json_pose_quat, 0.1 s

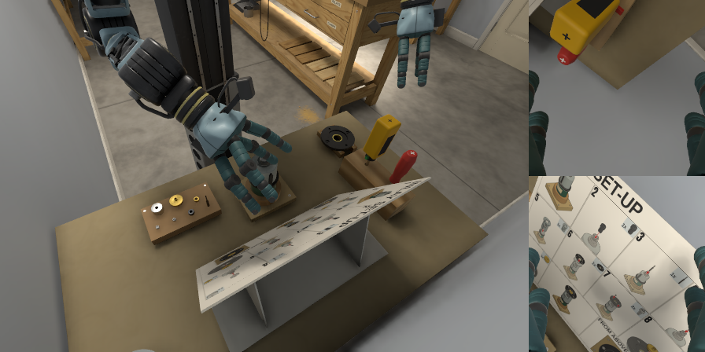R 453 -225 1111, 77 32 -55, 53 -80 29, 112, tips 19 -66 131, 19 66 131, -19 66 131, -19 -66 131. L 460 199 1111, 45 -18 -87, -34 87 -36, 112, tips 19 66 131, 19 -66 131, -19 -66 131, -19 66 131. Base. Camera 631 -408 1442, -43 42 -80, 67 74 2
{"right": {"position": [0.453, -0.225, 1.111], "rotation": [0.009, -0.821, -0.317, -0.475], "gripper": 0.112, "thumb": [0.019, -0.066, 0.131], "index": [0.019, 0.066, 0.131], "middle": [-0.019, 0.066, 0.131], "ring": [-0.019, -0.066, 0.131]}, "left": {"position": [0.460, 0.199, 1.111], "rotation": [0.207, -0.213, 0.944, -0.142], "gripper": 0.112, "thumb": [0.019, 0.066, 0.131], "index": [0.019, -0.066, 0.131], "middle": [-0.019, -0.066, 0.131], "ring": [-0.019, 0.066, 0.131]}, "base": [0.000, 0.000, 0.000]}

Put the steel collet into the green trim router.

{"right": {"rotation": [0.010, -0.821, -0.317, -0.475]}, "left": {"position": [0.437, 0.188, 1.117], "rotation": [0.176, -0.018, 0.983, -0.050]}}
